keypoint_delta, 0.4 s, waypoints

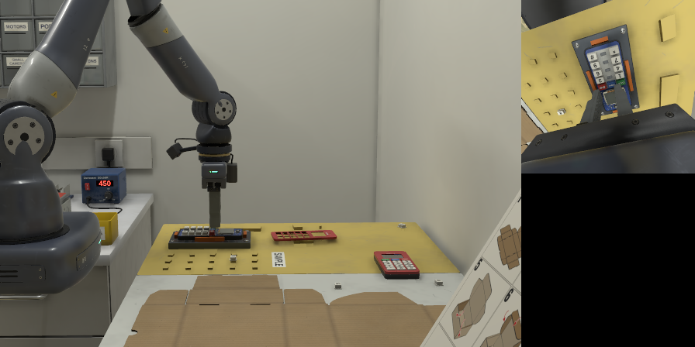R -93 342 1452, -1 100 0, -3 0 100, 24. Base. Camera 393, 0 17 99, 100 1 0

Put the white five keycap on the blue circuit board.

R563495419519500503485500496 B500500500
